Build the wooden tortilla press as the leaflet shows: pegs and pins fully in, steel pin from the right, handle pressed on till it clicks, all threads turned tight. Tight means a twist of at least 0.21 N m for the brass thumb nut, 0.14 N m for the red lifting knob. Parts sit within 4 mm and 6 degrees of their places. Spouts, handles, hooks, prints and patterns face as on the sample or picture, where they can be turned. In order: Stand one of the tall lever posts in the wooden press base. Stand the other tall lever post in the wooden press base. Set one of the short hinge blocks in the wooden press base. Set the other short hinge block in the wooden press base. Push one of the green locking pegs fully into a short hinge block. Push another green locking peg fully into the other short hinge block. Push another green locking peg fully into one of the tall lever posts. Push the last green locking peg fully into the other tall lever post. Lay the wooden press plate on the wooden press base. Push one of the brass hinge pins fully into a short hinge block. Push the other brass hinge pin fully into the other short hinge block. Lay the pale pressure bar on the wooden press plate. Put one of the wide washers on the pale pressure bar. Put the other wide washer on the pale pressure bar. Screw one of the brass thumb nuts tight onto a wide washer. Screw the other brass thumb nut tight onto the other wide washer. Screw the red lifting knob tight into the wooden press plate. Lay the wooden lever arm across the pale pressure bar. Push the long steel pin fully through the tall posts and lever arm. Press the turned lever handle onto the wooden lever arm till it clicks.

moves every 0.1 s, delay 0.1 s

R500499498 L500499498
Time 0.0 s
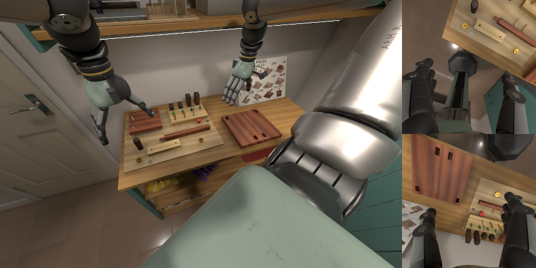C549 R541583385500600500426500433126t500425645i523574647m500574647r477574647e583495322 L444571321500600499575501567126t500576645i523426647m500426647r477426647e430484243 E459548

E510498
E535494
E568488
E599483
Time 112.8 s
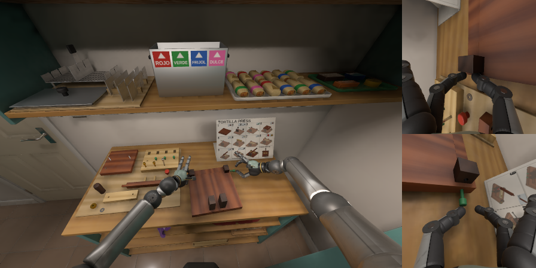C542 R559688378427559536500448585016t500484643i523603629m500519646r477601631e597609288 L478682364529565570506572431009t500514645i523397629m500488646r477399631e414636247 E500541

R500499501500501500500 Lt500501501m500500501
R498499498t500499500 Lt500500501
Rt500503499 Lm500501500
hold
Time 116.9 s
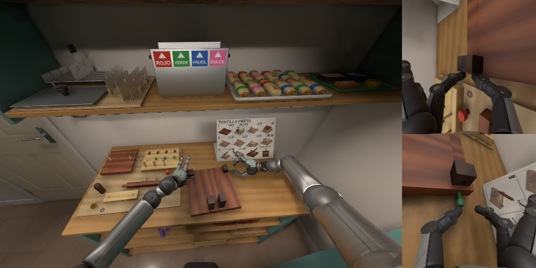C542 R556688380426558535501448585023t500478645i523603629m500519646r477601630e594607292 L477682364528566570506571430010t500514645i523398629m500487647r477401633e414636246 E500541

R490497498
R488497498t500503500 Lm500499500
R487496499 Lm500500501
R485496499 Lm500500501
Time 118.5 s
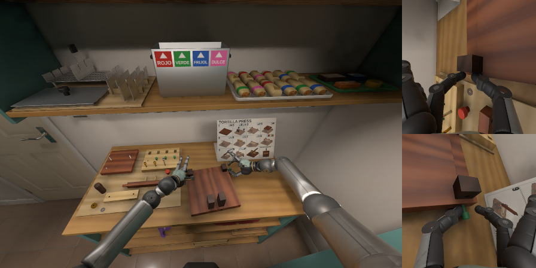C542 R547687380427558536500448585021t500480645i523603629m500519646r477601630e594613288 L476682364527566570506571430009t500513645i523398629m500487647r477401633e415636246 E500541

Lt500501500
Lm500501500
R497500498
R502499499
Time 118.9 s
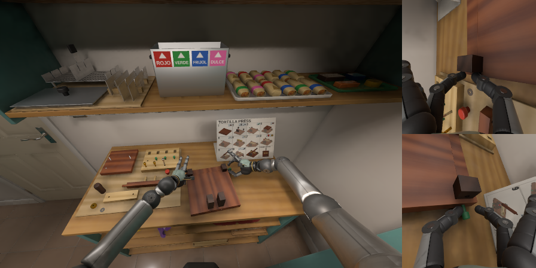C542 R547687380427558536500448585021t500479645i523603629m500519646r477601630e593613288 L476682364527566570506571430009t500514645i523398629m500487647r477401633e414636246 E500541

R508499500t500496501 L506500498
R514499501
R518498502 Lm500502500
R518498502t500501499
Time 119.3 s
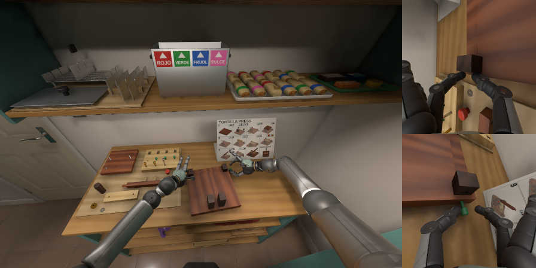C542 R551687381426557535501448585026t500475646i523603629m500519646r477601630e594610290 L477682364527566570506571430011t500514645i523398629m500486647r477401633e415636246 E500541

R511499503t500502499 Lm500503499
R503500507t500503499e480477528 Lm500504499
R501498508t500503499e480480524 Lm500504498
R501496505t500504499e489490512 Lm500504498
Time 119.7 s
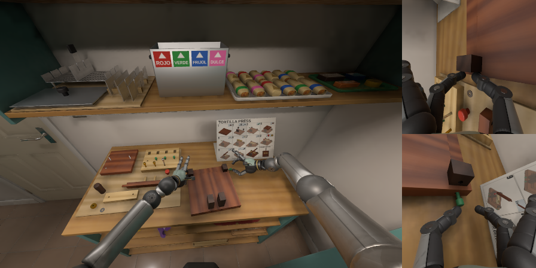C542 R554688383426557535501448585025t500476646i523603629m500519646r477601630e589603298 L477682364527566570506571430010t500514645i523398629m500486648r477401633e414636246 E500541

Lm500504498
Rt500507498
Lm500500501
R498497498t500508498 Lm500498501
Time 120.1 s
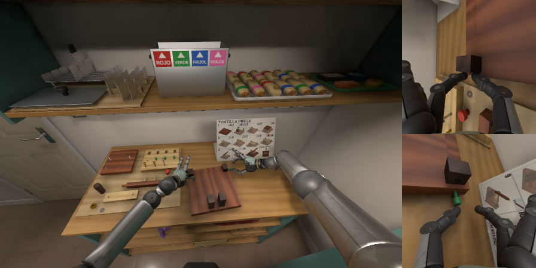C542 R555687384426557535501448585026t500475646i523603629m500519646r477601630e586600301 L477682364528566570506571430006t500514645i523398629m500490646r477401633e414636246 E500541

R496497497t500509498e502502498 Lt500500501
R494497497t500509498e505504495
R492497496t500509497e507506493 Lm500497501
R492497496t500509497e506507492
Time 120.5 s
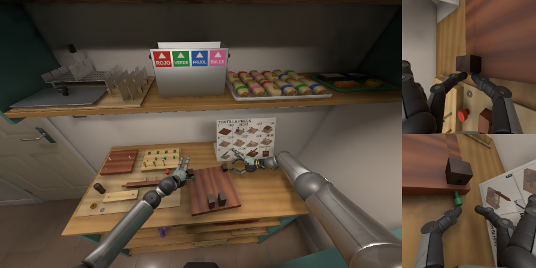C542 R554688384426558535500448585023t500478646i523603629m500519646r477602630e588601300 L477682364528566570505571430006t500513645i523398629m500490646r477401633e414636246 E500541

R490497495
R489496495 Lm500497501
R487495496
R486494496t500504499 Lt500501500
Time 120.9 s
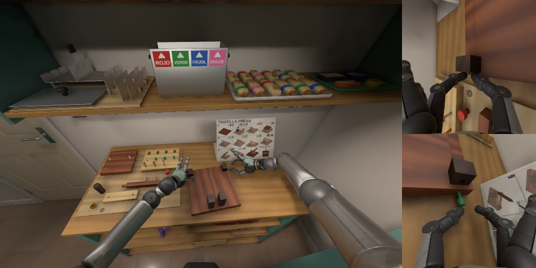C542 R553688383427558536500448585019t500482644i523603629m500519646r477602630e591605296 L476682363527567570505571430006t500513645i523398629m500489646r477401633e413636245 E500541

R485495496t500503500 Lm500496501
R485495496t500501500
R483494496
R483494496t500499501 Lm500496502
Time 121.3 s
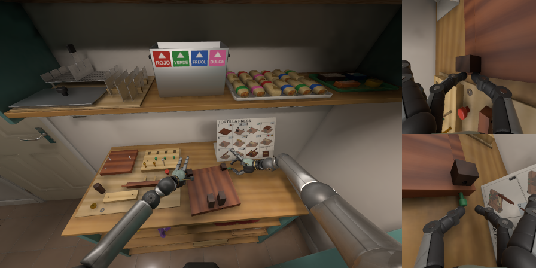C542 R552688383427559536500448585018t500483644i523603629m500519646r477602630e592606294 L475682363527567570506571430007t500513645i523398629m500489646r477401633e413636245 E500541

R484496496t500498501 Lt500502501
R490500498 Lm500495503
R493501498t500497501 Lm500496502
R494501498
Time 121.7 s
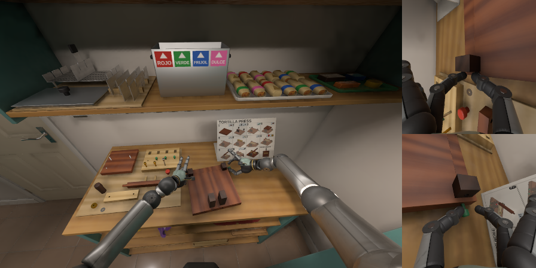C542 R548687383426557535500448585019t500482644i523603629m500519646r477602630e593609292 L477682364527566570506571430008t500513645i523398629m500488646r477401633e415636246 E500541

R494501498t500498501
R492501497t500497501
R490500497 Lm500495502
R488500496t500496502
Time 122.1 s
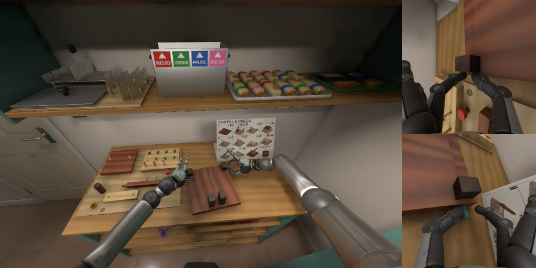C542 R546687382427558536501448585019t500482644i523603629m500519646r477602630e593610291 L476682364527566570506571430008t500514645i523398629m500488646r477401633e414636246 E500541

R487500496t500495502
R487500496t500494503
R487499496t500492503
hold
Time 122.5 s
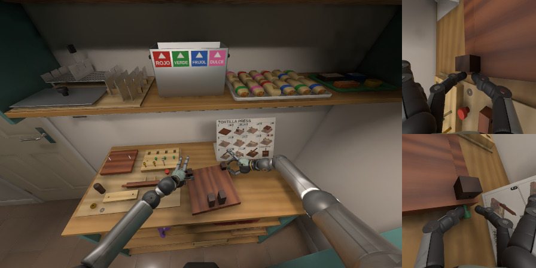C542 R546687382427558536501448585018t500483643i523603629m500519646r477602630e593611290 L476682364527566570506571430008t500514645i523398629m500488646r477401633e414636246 E500541

Rt500491503
Rt500490503
R488500497t500489504 Lm500494502
R488500498t500488504 Lt500502500
R487500500t500488504
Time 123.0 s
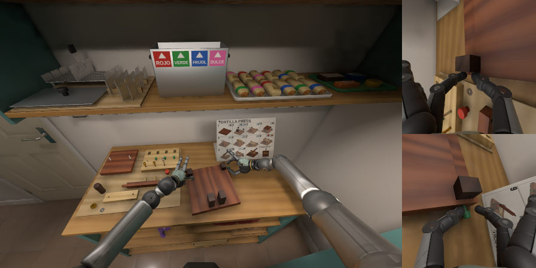C542 R545687383427558536501447585019t500482644i523603629m500519646r477602630e593611290 L475682364526566570506571430008t500514645i523398629m500488646r477401633e414636246 E500541

R487500501t500488504
R487501502
R487501503t500489503
R488502502 Lm500493503
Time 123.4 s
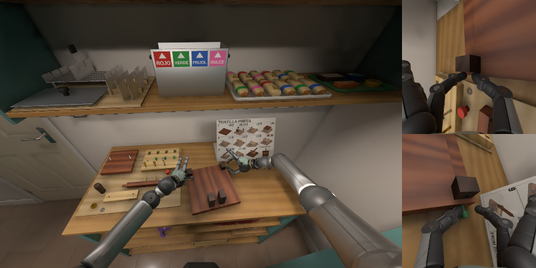C542 R545687385427558536500448585022t500479645i523603629m500519646r477602630e591609293 L475682364526566570506571430008t500514645i523398629m500489646r477401633e414636246 E500541

hold
Lt500501501
hold
Rt500493502
Lm500492504
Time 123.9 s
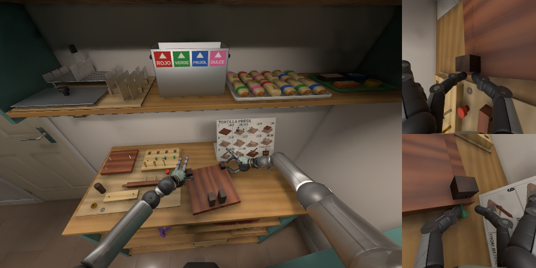C542 R545686385427558536500448585023t500478645i523603629m500519646r477602630e590607295 L475682364526566570506571430008t500514645i523398629m500489646r477401633e414636246 E500541

hold
Rt500493503
R490502496 L510499499
R491502495 L510499499501503499500
R493502493500501502500 L511499499501504499500m500492503
R496502490499502502500 L513499499500505499500
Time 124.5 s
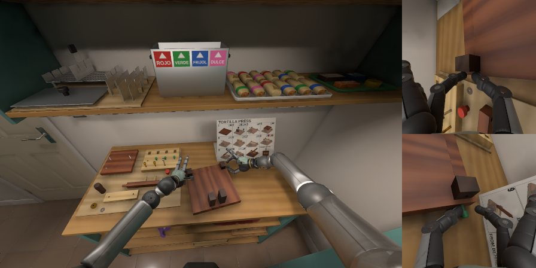C542 R545687385427558536500448585021t500480645i523603629m500519646r477602630e590608294 L475682364526566570506571430008t500514645i523398629m500488647r477401633e414636246 E500541

R498501487499503501500 L514499497500505499500m500492503
R500501485499503501500 L516499496500505499500
R501501485500502502500 L517499494500505499500m500492503
R502501484500502502500 L518499494501506499500
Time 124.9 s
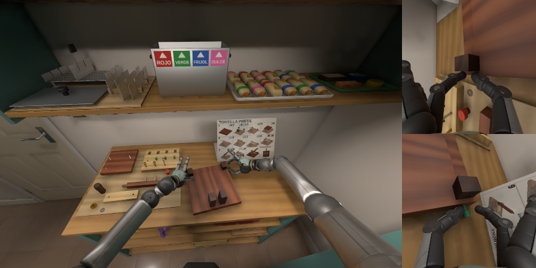C542 R547687382429558539504448585019t500482645i523603629m500519646r477602630e596613286 L477682363529566569504571430009t500513645i523398629m500487647r477401633e414636245 E500541

R502500483499503501500t500489502 L518497495501507500500
R502500482499503501500 L518497495500507500500t500503501m500496501
R502501482499503502500t500488502 L518498494500506499500m500497500
R500501484499502502500 L516498494501506499500t500503501m500498500
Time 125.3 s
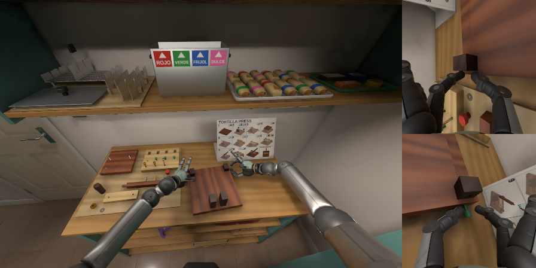C542 R551687378431558543508447585019t500481645i523603629m500519646r477602630e600617277 L480682362532567567500571430011t500513645i523398629m500484648r477401633e414636246 E500541

R500500485499502501500 L516498494501506499500t500504501m500499500
R499500485499502501500t500487503 L515498495500506499500m500500501
R498501487 L515498494m500501500
R497501489499500502500 L514498494501504500500m500501500
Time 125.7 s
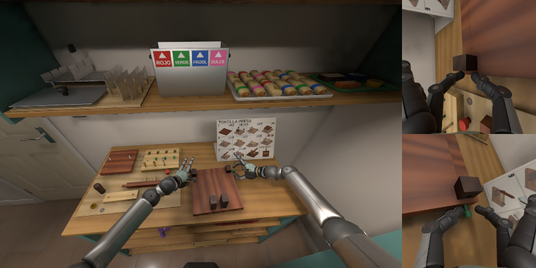C542 R554687374433558546512447584020t500481644i523603629m500519646r477602630e604619270 L482682362536566566498571430011t500513645i523398629m500484648r477401633e414636247 E500541

R496502491499500502500 L513498494501504500500m500502499
R494502492 L512498495500504499500
Rt500488503 Lm500503499
L510499497
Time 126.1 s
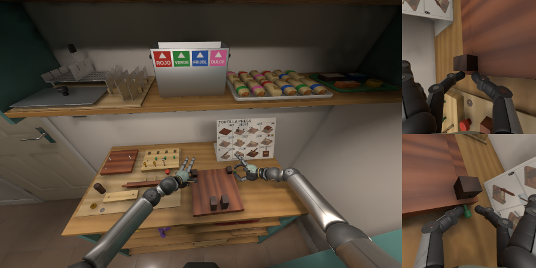C542 R555687373433558547514447584020t500480644i523603629m500519646r477602630e604620268 L483682362536566565496571430011t500514645i523398629m500485647r477401633e414636247 E500541

Lm500503500
Lm500503500
R492501495 Lt500502501
Lm500503500
R499500498500500500500
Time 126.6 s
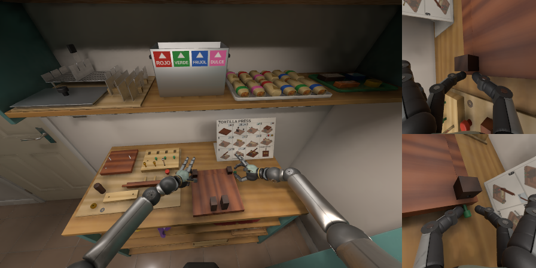C542 R556687373433558547513448584021t500480644i523603629m500519646r477602630e604620269 L483682362537566565496571430010t500515645i523398629m500487647r477401633e414636248 E500541

R497501496500500501500 Lt500501501
R499503494
R504504494t500493502 Lt500500501
R510503496 Lm500503499
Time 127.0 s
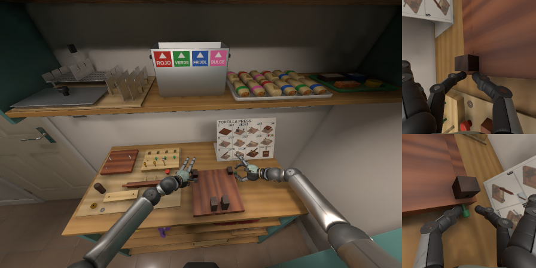C542 R557687373433557547514447584025t500476646i523603629m500519646r477602630e605619268 L484682362537566565496571430010t500515646i523398629m500487647r477401633e415636248 E500541

R514500499t500497501
R514500501t500505499 Lt500501500
R511501504t500508498 Lt500501500
R507500507
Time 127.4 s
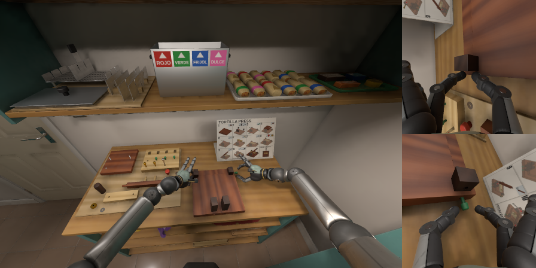C542 R562687373432557547514448584028t500473647i523603629m500519646r477602630e606618270 L485682362538566565496571430010t500514646i523398629m500487647r477401633e415636248 E500541

R502501509 Lm500504498
R499500508t500504499 Lt500500499
Rt500504499
R497498501500500500500 Lm500504498
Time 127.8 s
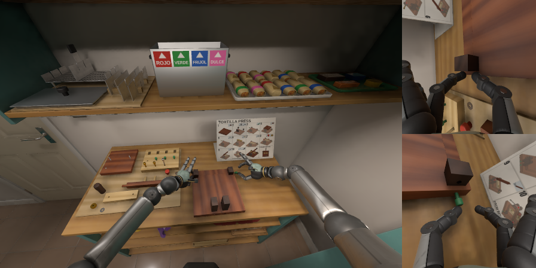C542 R563688376432557546514448584024t500477645i523603629m500519646r477602630e604616275 L485682362538566565496571430009t500514645i523398629m500487647r477401633e415636248 E500541

Rt500504499 Lm500504499
Rt500504499
Rt500505499 Lm500504499
L503500497m500504499
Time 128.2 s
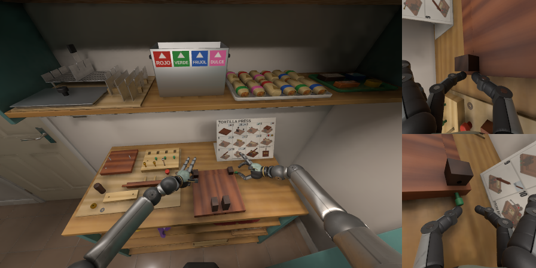C542 R563688376433558546513448585023t500478645i523603629m500519646r477602630e604616275 L485682362538566565496571430009t500514645i523398629m500488646r477401633e414636248 E500541

R497499499
R497500498
hold
R497498501
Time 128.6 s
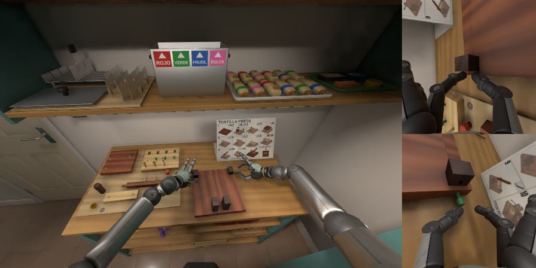C542 R563689376433558546513448584020t500481645i523603629m500519646r477602630e604616275 L485682362538566565496571430009t500514645i523398629m500488646r477401633e414636248 E500541

R497497503
hold
hold
Rt500502499
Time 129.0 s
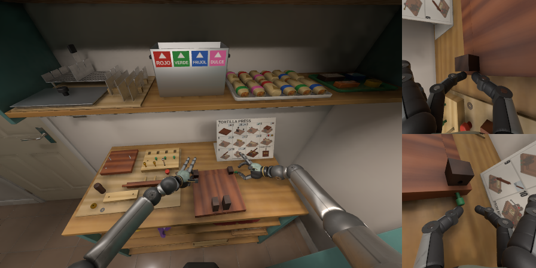C542 R563688377433558546513448585021t500480645i523603629m500519646r477602630e604615276 L485682362538566565495571430008t500514645i523398629m500489646r477401633e414636248 E500541

hold
R498498501 Lm500503500
R501498501
R502497502
R502497504 Lm500502500
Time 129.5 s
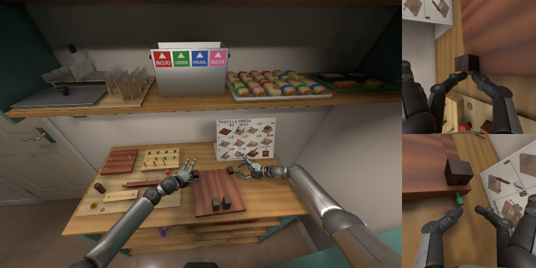C542 R564688377432558546513448585022t500479645i523603629m500519646r477602630e604615277 L485682362538566565495571430007t500514645i523398629m500490646r477401633e415636248 E500541

R501497504 Lm500501500
Lm500499500
Rt500504499
R499497500
Rt500505499 Lm500498500
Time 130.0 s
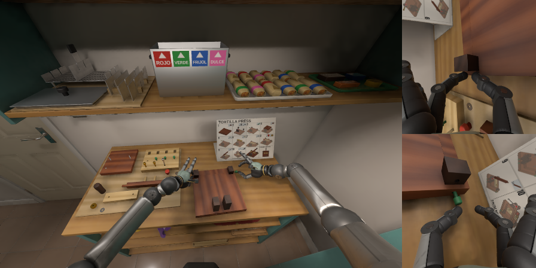C542 R564688379433558546514448584023t500478645i523603629m500519646r477602630e603614278 L485682361538566565495571430006t500514645i523398629m500490646r477401633e414636248 E500541

hold
R499497500 Lm500498501
R500496500 Lm500498501
R500496500t500506498 Lm500497501
R500496500t500507498 Lm500497501
R500495501
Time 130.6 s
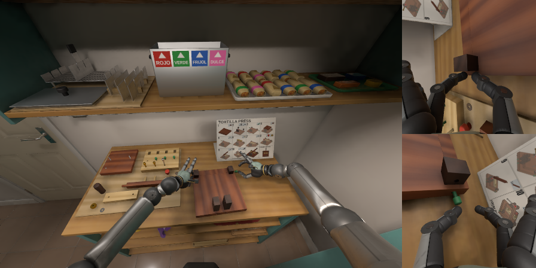C542 R564688379433558546513448584024t500477646i523603629m500519646r477602630e603614278 L485682361538566564495571430007t500514644i523398629m500490646r477401633e414636248 E500541

Rt500508497 Lt500500501
Rt500509497 Lm500497502
Rt500510497 Lm500496501
Lm500496501
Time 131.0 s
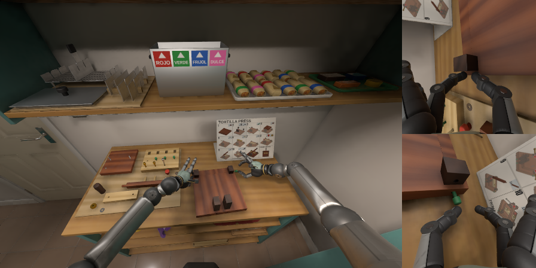C542 R564688379433558546513448584024t500477646i523603629m500519646r477602630e603614279 L485682361538566564495571430007t500513645i523398629m500489647r477401633e414636248 E500541

Rt500511496
hold
Rt500511496 Lt500501500
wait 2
R498496498t500511496
R496496497 Lm500498501
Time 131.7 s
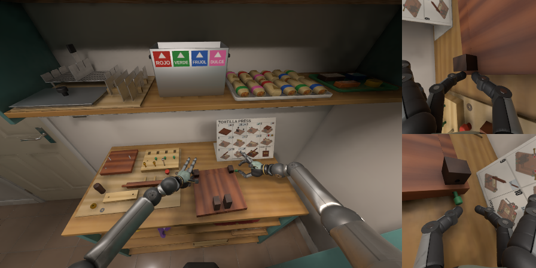C542 R564687379433558546513448584022t500479645i523603629m500519646r477602630e603614278 L485682361538566564495571430009t500514645i523398629m500487647r477401633e414636248 E500541

R494496497
R493497497
R492496497t500508497
R492496497t500507497
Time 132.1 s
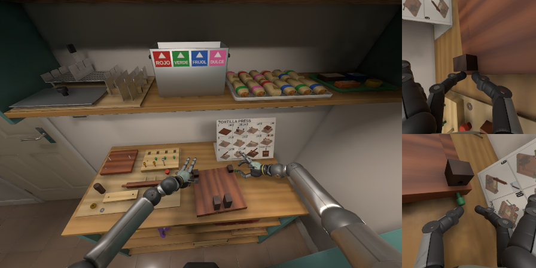C542 R563687379433558546513448584019t500482644i523603629m500519646r477602630e603614277 L485682361538566565495571430009t500514645i523398629m500488647r477401633e414636248 E500541

R493499498
R493501498t500503499 Lm500499501
R493500498t500502500
R493501498t500500501
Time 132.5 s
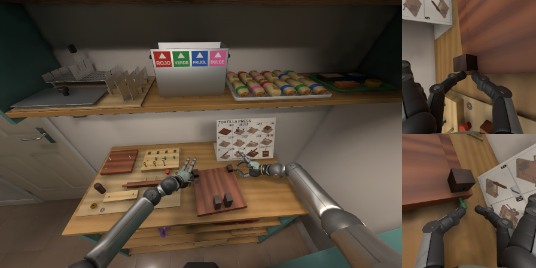C542 R560686379432557546514448584016t500485643i523603629m500519646r477602630e603615277 L485682362538566565495571430009t500514645i523398629m500488647r477401633e415636248 E500541

R494501497
R494501497t500499501
R494501496t500498501
R494500496t500497501
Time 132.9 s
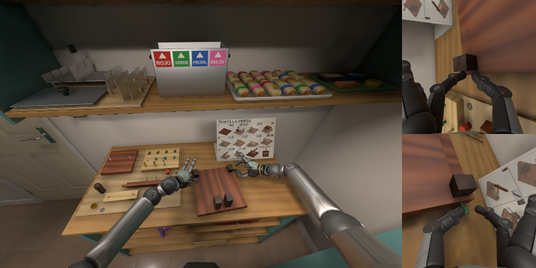C542 R558686378432557546514448584017t500484644i523603629m500519646r477602630e603616276 L485682362538566565495571430009t500514645i523398629m500488647r477401633e415636248 E500541

R496500497t500497501
R498500498t500497501
Rt500497501
Rt500496501
Rt500495501 Lm500499500
R498500500 Lm500499500
R497500501t500495501 Lm500500499
